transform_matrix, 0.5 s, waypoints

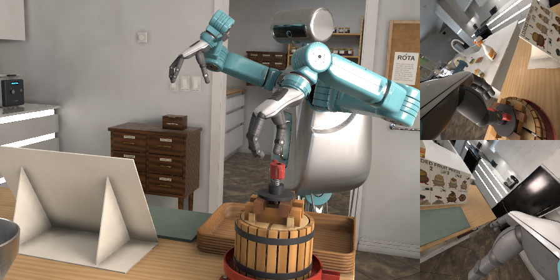R 457 -4 423, 0 0 -100, 100 0 0, 96, tips 15 -12 123, 21 106 124, 4 106 125. L 344 640 308, 0 0 -100, -87 -49 0, 38, tips 15 -20 124, 24 -73 125, 7 -73 125. Base. Camera 604 1616 506, -13 -98 -18, -99 13 3
right matrix: 0.000 1.000 0.005 0.457 1.000 0.000 0.000 -0.004 0.000 0.005 -1.000 0.423; gripper: 0.096; thumb: 0.015 -0.012 0.123; index: 0.021 0.106 0.124; middle: 0.004 0.106 0.125
left matrix: 0.493 -0.870 -0.001 0.344 -0.870 -0.493 0.004 0.640 -0.004 -0.001 -1.000 0.308; gripper: 0.038; thumb: 0.015 -0.020 0.124; index: 0.024 -0.073 0.125; middle: 0.007 -0.073 0.125
base: 0.000 0.000 0.000

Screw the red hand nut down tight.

right matrix: 0.000 1.000 0.007 0.457 1.000 0.000 0.000 -0.004 0.000 0.007 -1.000 0.423
left matrix: 0.531 -0.847 -0.001 0.347 -0.847 -0.531 0.004 0.635 -0.004 -0.001 -1.000 0.308; thumb: 0.018 -0.022 0.125; index: 0.024 -0.076 0.125
